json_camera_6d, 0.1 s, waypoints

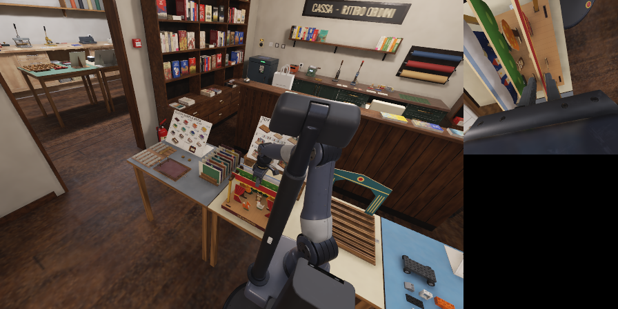R 148 159 1069, -9 81 58, -52 46 -72, 20. Base. Camera 972, 9 -81 -58
{"arm": {"position": [0.148, 0.159, 1.069], "rotation": [0.851, 0.365, -0.377, -0.517, 0.460, -0.722], "gripper": 0.020}, "base": [0.000, 0.000, 0.000]}

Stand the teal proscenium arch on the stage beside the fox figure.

{"arm": {"position": [0.151, 0.122, 1.043], "rotation": [0.851, 0.363, -0.379, -0.518, 0.460, -0.721], "gripper": 0.024}, "base": [0.000, 0.000, 0.000]}
